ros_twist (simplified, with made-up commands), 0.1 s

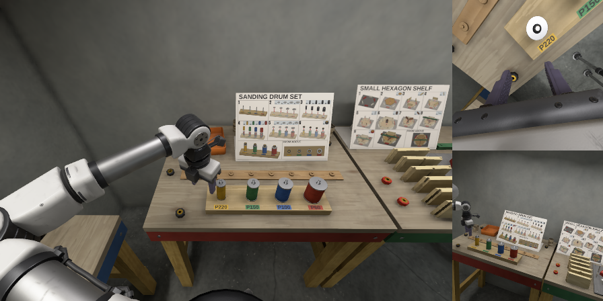R 648 71 146, 10 -3 -99, -50 -87 -3, 56. Base. Head 0 41. Camera 254 0 635, 75 0 -66, 0 -100 0

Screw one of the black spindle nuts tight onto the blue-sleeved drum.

twist: {linear: {x: -0.043, y: 0.200, z: -0.096}, angular: {x: 0.11, y: 0.22, z: -0.61}}
gripper: {position: 0.056}
cmd_vel: {linear: {x: 0.000, y: 0.000}, angular: {z: 0.00}}
head: {pan: 0.00, tilt: 0.00}
